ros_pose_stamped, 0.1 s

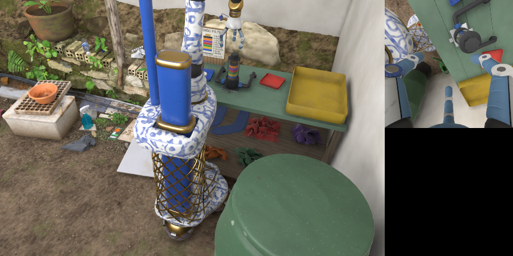R 368 -121 329, 0 -1 -100, 56 -83 0, 97, tips 0 -61 147, 47 27 147, -47 27 147. Base. Camera -1115 -417 1041, 70 25 -66, 33 -94 0
pose: {position: {x: 0.3682, y: -0.1214, z: 0.3290}, orientation: {x: 0.956, y: 0.294, z: -0.003, w: 0.002}}
gripper: {position: 0.0969}
thumb: {thumb_x: 0.0000, thumb_y: -0.0606, thumb_z: 0.1470}
index: {index_x: 0.0474, index_y: 0.0274, index_z: 0.1470}
middle: {middle_x: -0.0471, middle_y: 0.0267, middle_z: 0.1470}
base: {forward: 0.0000, left: 0.0000, turn_left: 0.000}

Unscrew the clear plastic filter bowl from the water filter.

pose: {position: {x: 0.3820, y: -0.1220, z: 0.3168}, orientation: {x: 0.998, y: 0.059, z: 0.001, w: 0.002}}
gripper: {position: 0.0793}
thumb: {thumb_x: 0.0000, thumb_y: -0.0525, thumb_z: 0.1470}
index: {index_x: 0.0374, index_y: 0.0214, index_z: 0.1470}
middle: {middle_x: -0.0370, middle_y: 0.0218, middle_z: 0.1470}
base: {forward: 0.0002, left: -0.0001, turn_left: 0.000}
